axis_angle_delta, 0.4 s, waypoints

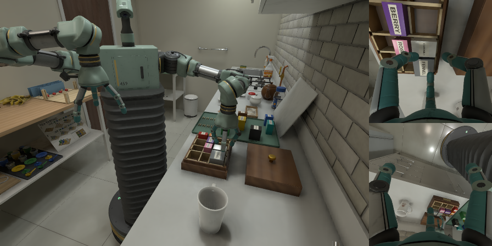R 423 -122 283, 0 0 -100, -70 71 0, 142, tips 0 -82 146, 71 41 146, -71 41 146. L 488 338 108, 0 1 -100, 2 100 1, 53, tips 0 35 146, 30 -18 146, -28 -16 145. Base. Camera 1082 -7 533, -86 25 -44, 27 96 1

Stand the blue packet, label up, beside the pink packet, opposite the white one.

right position: 0.0 0.1 0.0; gripper: 14.2; thumb: 0.0 0.0 0.0; index: 0.0 0.0 0.0; middle: 0.0 0.0 0.0
left position: -8.7 14.0 0.0; rotation: -0.02 -0.01 1.00 8.7; gripper: 5.2; thumb: 0.0 -0.1 0.0; index: -0.1 0.1 0.1; middle: -0.1 0.0 0.1
base: 0.0 0.0 0.0
